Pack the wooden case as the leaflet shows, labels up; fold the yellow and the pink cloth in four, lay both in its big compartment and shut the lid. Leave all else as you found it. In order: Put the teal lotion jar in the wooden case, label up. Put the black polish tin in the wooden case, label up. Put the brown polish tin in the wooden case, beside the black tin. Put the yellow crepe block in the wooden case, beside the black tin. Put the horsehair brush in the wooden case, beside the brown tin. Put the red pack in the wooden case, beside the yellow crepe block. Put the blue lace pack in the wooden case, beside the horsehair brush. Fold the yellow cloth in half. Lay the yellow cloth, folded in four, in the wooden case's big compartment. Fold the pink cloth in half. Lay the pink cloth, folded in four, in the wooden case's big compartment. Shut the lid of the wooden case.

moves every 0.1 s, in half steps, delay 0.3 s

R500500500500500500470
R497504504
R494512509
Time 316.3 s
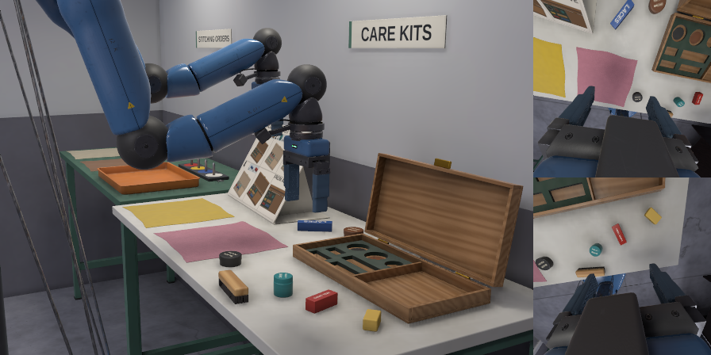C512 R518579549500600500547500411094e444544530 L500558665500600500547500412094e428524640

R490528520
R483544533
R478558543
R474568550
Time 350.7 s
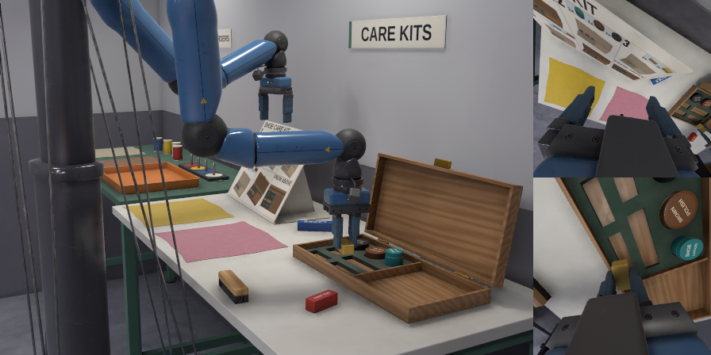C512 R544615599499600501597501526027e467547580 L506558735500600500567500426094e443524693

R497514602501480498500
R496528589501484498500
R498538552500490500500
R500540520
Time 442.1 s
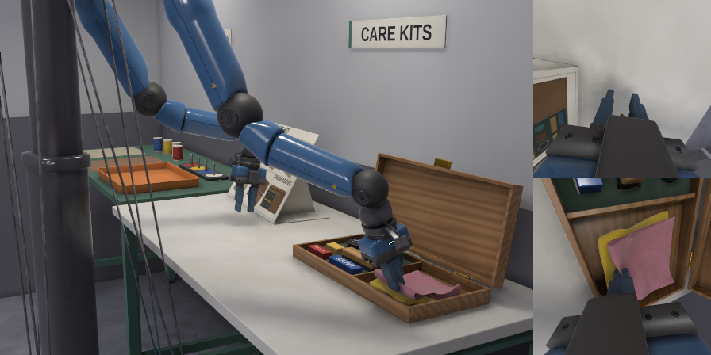C512 R568626563530594516583466543003e485538587 L482623708487598487410483459030e417538696

hold
hold
hold
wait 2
R496492498
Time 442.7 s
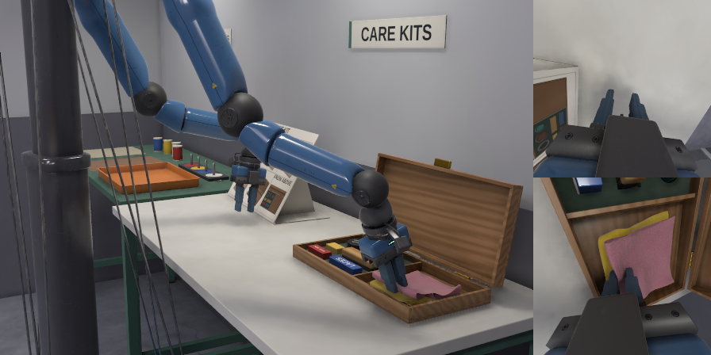C512 R568626563530594516583466543023e485538587 L482623708487598487410483459030e417538696

R493480497
R487466494
R482450492499502502500
R488440501499510502500
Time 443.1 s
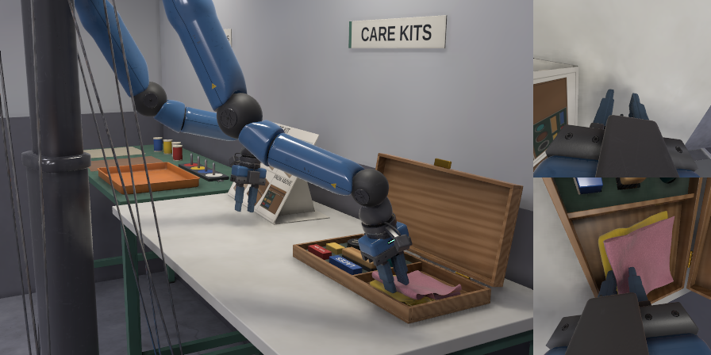C512 R567625563530594516583466543024e485538587 L482623708487598487410483459030e417538696

R505436518500522504500
R518440533500530509500
R524446538500534509500
R528450539500536509500
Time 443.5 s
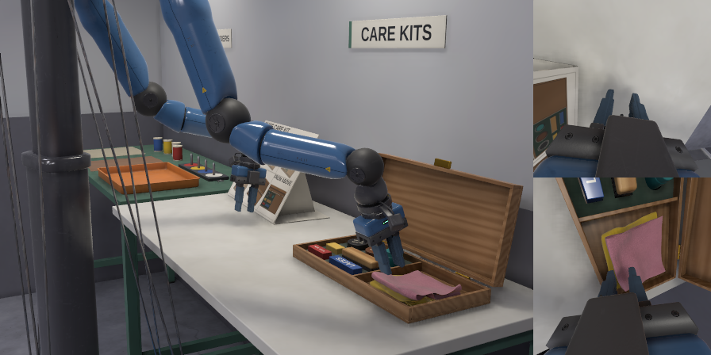C512 R565614562530594514586467539024e479541590 L482623708487598487410483459030e417538696

R528454539500536509500
R528454539501536507500
R528454539503536508500
R528454539503534508500
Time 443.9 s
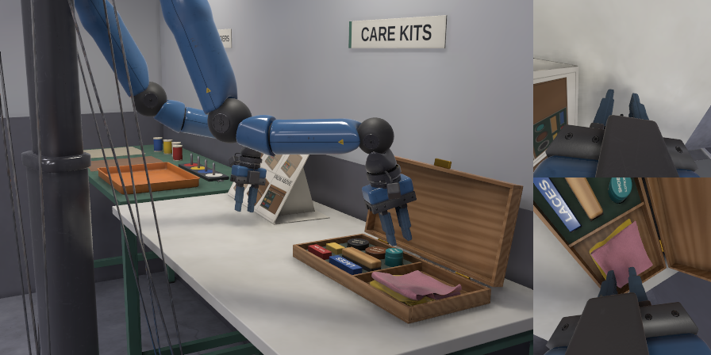C512 R570602571526596506595473515024e479542594 L482623708487598487410483459030e417538696

R527454541503534508500
R529456542505536509500
R529456542506536507500
R527454541506534507500
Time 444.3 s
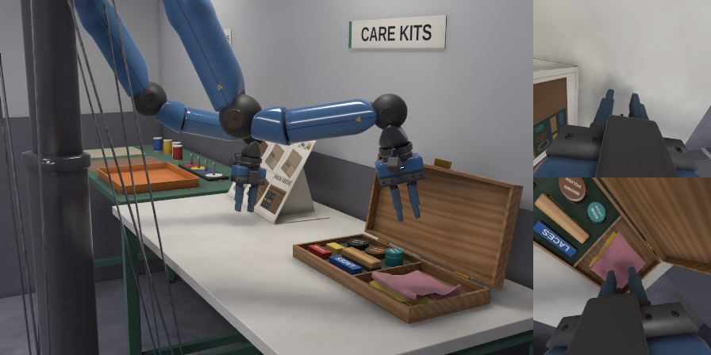C512 R576592579522598501597479488024e485540597 L482623708487598487410483459030e417538696

R527454541506534507500
R527454541506536507500
R527454541506536505500
R529454542506536505500
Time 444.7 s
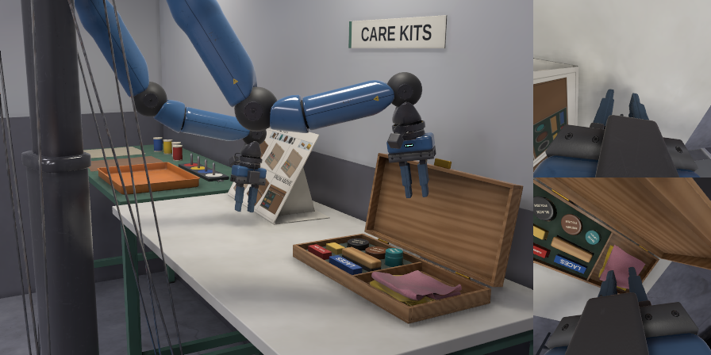C512 R583582589516599499591485462024e494536599 L482623708487598487410483459030e417538696

R528454544506534505500
R528456544507534503500
R528456544509536504500
R529460542509536504500
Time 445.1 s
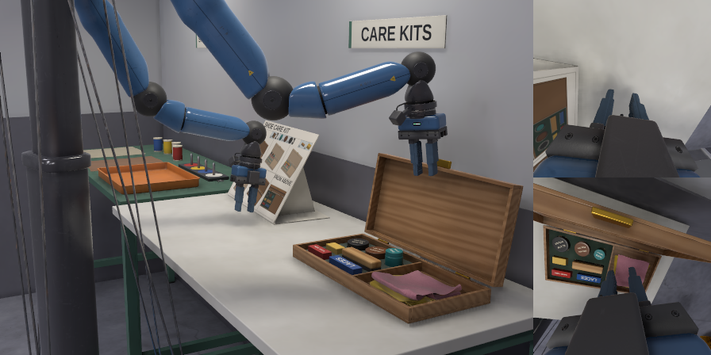C512 R589572598512599500577491437024e503530602 L482623708487598487410483459030e417538696

R529464542507534503500
R525476536506528501500
R519492526506520501500
R512502517504512502500
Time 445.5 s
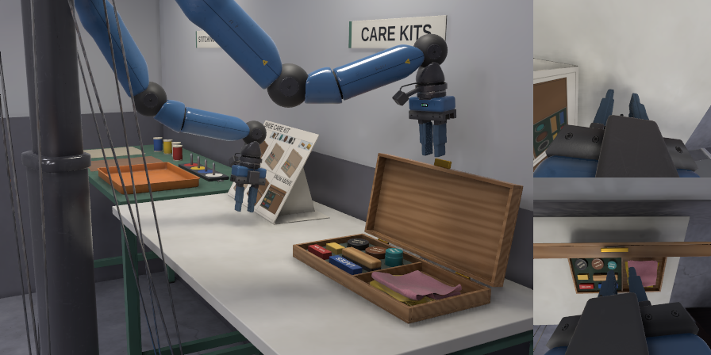C512 R596563608509600503558497419024e512523605 L482623708487598487410483459030e417538696

R506504507
hold
R498500499501500498500
hold
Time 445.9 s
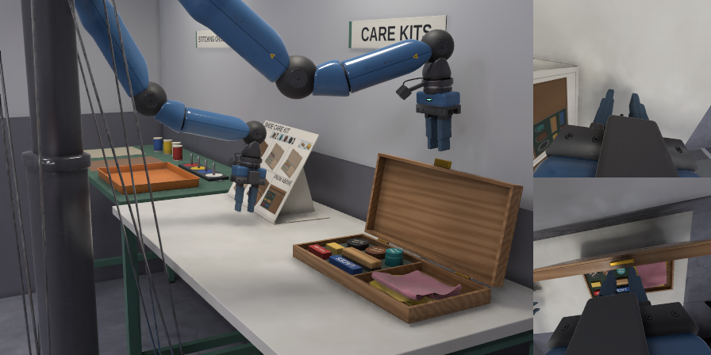C512 R600561613509600505546500411024e516519607 L482623708487598487410483459030e417538696

hold
hold
R500500500500500500540
R500500500500500500540
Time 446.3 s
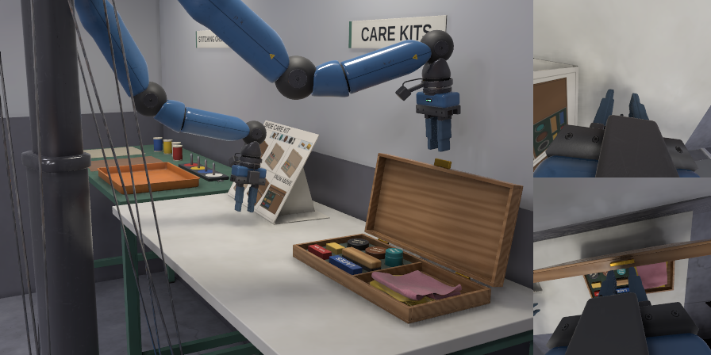C512 R599561613509599505546500411024e516519607 L482623708487598487410483459030e417538696

R501498498500500500540
R500498500500500500540
R498500499500500500531
R498500499
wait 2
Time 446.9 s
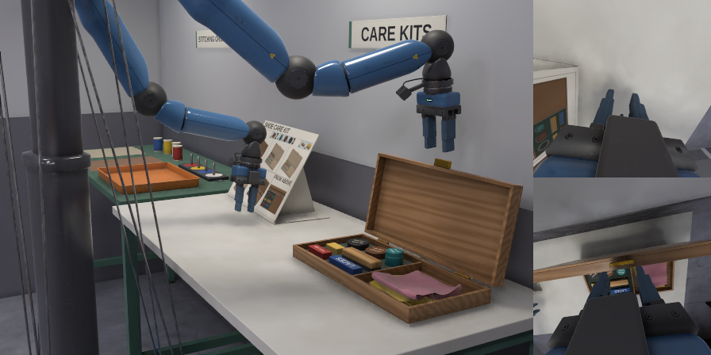C512 R600561613509599505546500411056e516519607 L482623708487598487410483459030e417538696

R500504500
R502514501
R502524501
R502530501498500499500
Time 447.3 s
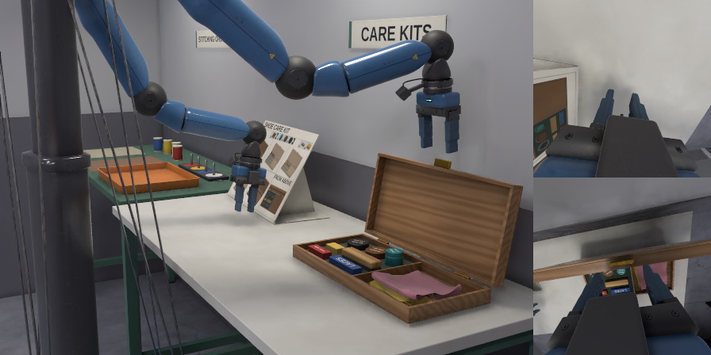C512 R599561613509599505546500411072e516519607 L482623708487598487410483459030e417538696

R502530501
R502524501
R502516501
hold
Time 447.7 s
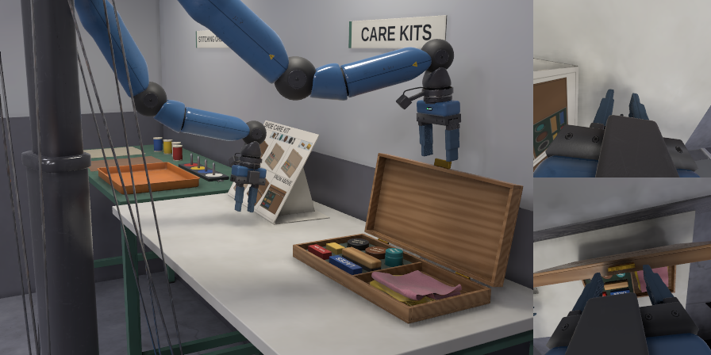C512 R600567613509599505546500411072e515519608 L482623708487598487410483459030e417538696

hold
hold
hold
R500500500500500500474
hold
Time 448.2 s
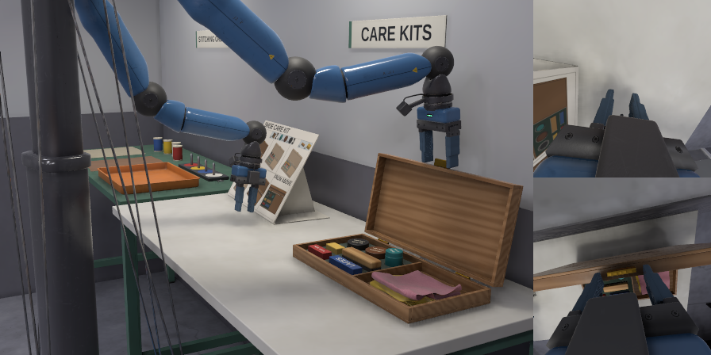C512 R600570613510599505546500411072e515520608 L482623708487598487410483459030e417538696

hold
R498498499
hold
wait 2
R489496495500500500496
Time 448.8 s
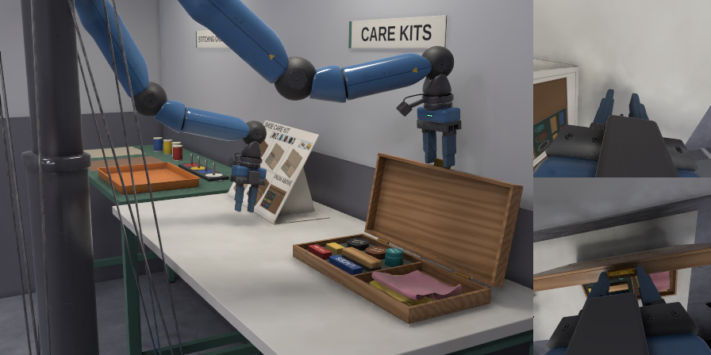C512 R600570613510599505546500411050e515520608 L482623708487598487410483459030e417538696

R478494490
R461492480
R443492471
R428496465501500498500
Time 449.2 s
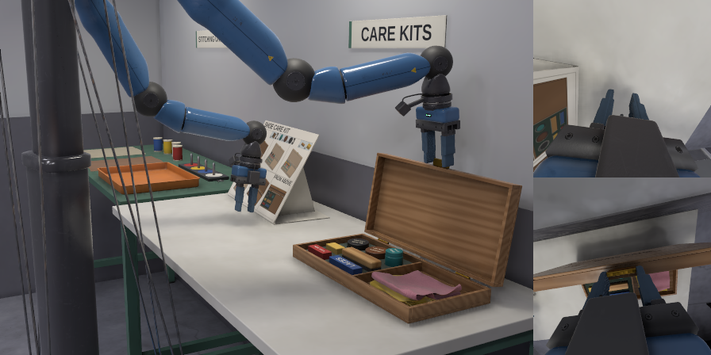C512 R599570612510599505546500411050e515520607 L482623708487598487410483459030e417538696

R424502460502500496500
R424510460504500495500
R425516461503500493500
R425524461
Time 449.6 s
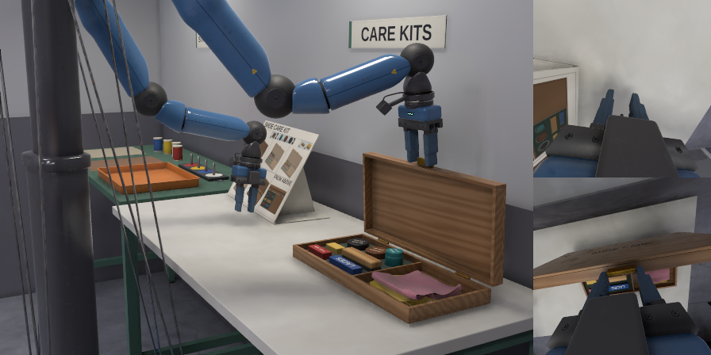C512 R586568606512599506546500411050e504529605 L482623708487598487410483459030e417538696

R427530462
R433534464
R442536469
R457530478
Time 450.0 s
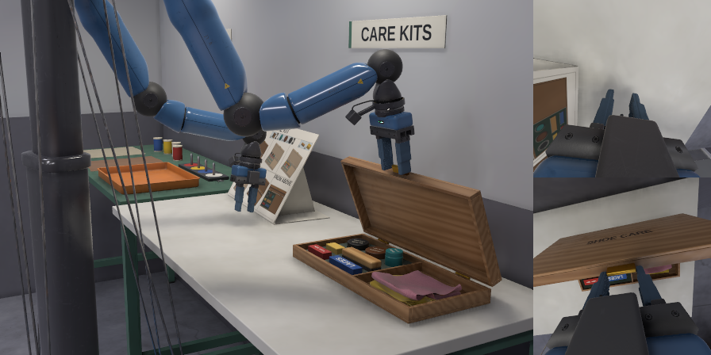C512 R570572598516598508546500411050e488539602 L482623708487598487410483459030e417538696

R474522486
R486512491
hold
R500502500
